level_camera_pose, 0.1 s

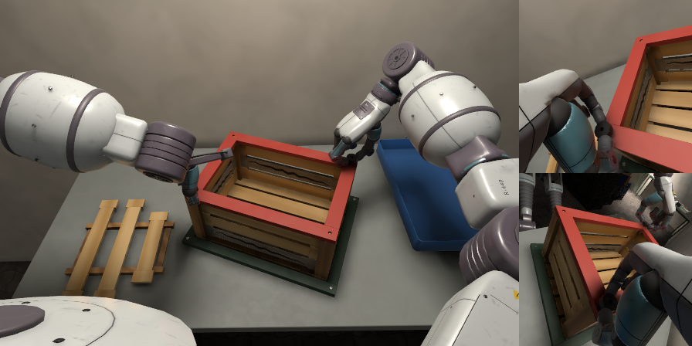R 210 579 613, -2 100 1, -93 -1 -38, 11, tips 25 36 133, 26 78 135, 9 55 79. L -182 577 519, 1 100 -1, 34 -1 -94, 10, tips 25 -36 133, 27 -78 135, 9 -55 79. Base. Camera 764, -2 71 71, 100 3 0
R552645403498600501407499462011t500500500i500500500m500500500 L454644380501600499534499406010t500500500i500500500m500500500 B500500500

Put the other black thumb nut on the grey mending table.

R552645403500600500419500441000t500504498i501492497m500499501 L454644380500600500558500418000t500496498i501507497
